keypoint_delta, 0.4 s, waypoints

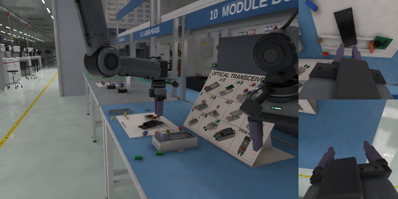R 275 195 413, 23 97 13, 62 -4 -78, 94. L 46 278 1008, 0 100 0, -20 0 98, 28. Base. Camera 341, 0 21 98, 100 0 0

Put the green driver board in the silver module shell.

R500500500 L530510415498500500502500500 B500500500
